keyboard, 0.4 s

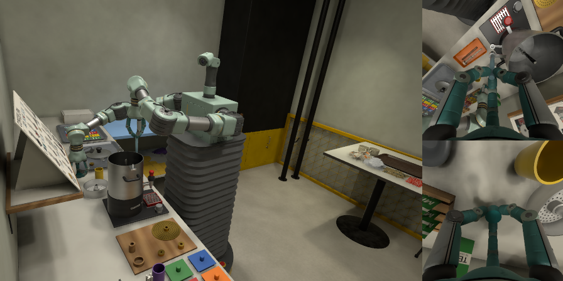R -641 760 1262, 0 100 0, 51 0 -86, 23, tips 0 -18 146, 18 10 146, -16 10 145. L -308 460 1186, 0 100 1, 47 0 -88, 6, tips 0 9 146, 10 -6 146, -10 -6 146. Base. Camera 1573, 4 35 94, 99 -12 0

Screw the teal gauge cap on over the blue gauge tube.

R> x15 index 0 1 0 middle 0 -1 0 L> f47 x4
